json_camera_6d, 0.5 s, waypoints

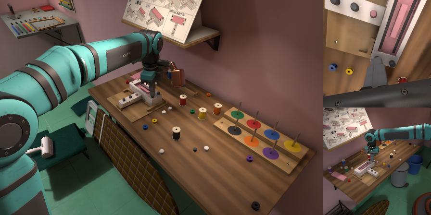R -39 -64 889, 2 78 63, 34 -60 73, 0. Camera 588, -3 -78 -63
{"arm": {"position": [-0.039, -0.064, 0.889], "rotation": [-0.940, -0.197, 0.278, 0.340, -0.597, 0.726], "gripper": 0.000}}

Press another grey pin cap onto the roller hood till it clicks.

{"arm": {"position": [0.000, -0.037, 0.828], "rotation": [-0.940, -0.196, 0.280, 0.341, -0.596, 0.727], "gripper": 0.029}}
